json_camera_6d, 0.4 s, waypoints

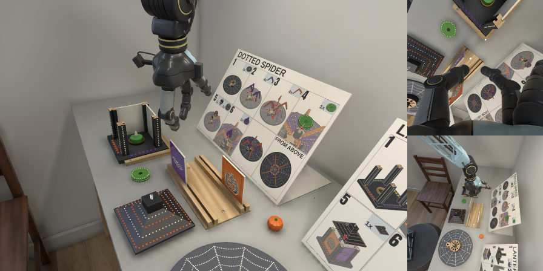R -62 -47 689, 1 78 62, 37 -58 73, 24, tips 0 -25 176, 30 125 157, 0 23 178, -30 124 157. Base. Camera 479, 3 -86 -52
{"arm": {"position": [-0.062, -0.047, 0.689], "rotation": [-0.927, -0.225, 0.299, 0.374, -0.578, 0.725], "gripper": 0.024, "thumb": [0.000, -0.025, 0.176], "index": [0.030, 0.125, 0.157], "middle": [0.000, 0.023, 0.178], "ring": [-0.030, 0.124, 0.157]}, "base": [0.000, 0.000, 0.000]}

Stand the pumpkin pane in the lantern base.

{"arm": {"position": [0.025, 0.001, 0.624], "rotation": [-0.665, -0.407, 0.626, 0.743, -0.446, 0.499], "gripper": 0.024, "thumb": [0.000, -0.025, 0.176], "index": [0.030, 0.125, 0.157], "middle": [0.000, 0.023, 0.178], "ring": [-0.030, 0.125, 0.157]}, "base": [0.000, 0.000, 0.000]}
